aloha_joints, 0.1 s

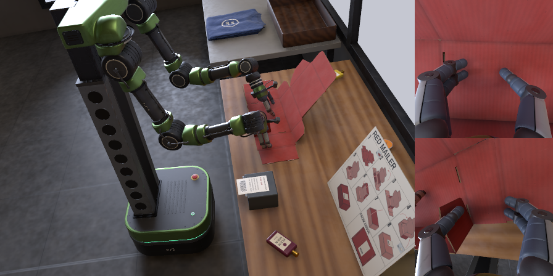R joints 10 12 97 56 -98 93, 575 -182 44, 23 24 -94, -4 -97 -25, 72, tips 0 -45 146, 12 44 146, -12 44 146. L joints -16 14 94 30 -77 100, 615 37 22, 39 7 -92, 4 -100 -6, 57, tips 0 37 146, 12 -37 146, -12 -36 146. Torso joints 558. Base. Camera 518 -1466 1235, -11 74 -67, 99 2 -15
[-0.279, 0.240, 1.635, 0.515, -1.340, 1.752, 0.45, 0.000, 0.037, 0.146, 0.012, -0.037, 0.146, -0.012, -0.036, 0.146, 0.183, 0.205, 1.701, 0.986, -1.709, 1.623, 0.57, 0.000, -0.045, 0.146, 0.012, 0.044, 0.146, -0.012, 0.044, 0.146, 0.558, 0.000, 0.000, 0.000]

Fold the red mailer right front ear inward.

[-0.282, 0.237, 1.607, 0.507, -1.327, 1.747, 0.44, 0.000, 0.038, 0.146, 0.012, -0.037, 0.146, -0.012, -0.030, 0.146, 0.105, 0.191, 1.724, 0.976, -1.684, 1.713, 0.58, 0.000, -0.046, 0.145, 0.012, 0.044, 0.146, -0.012, 0.044, 0.146, 0.557, 0.000, 0.000, 0.000]
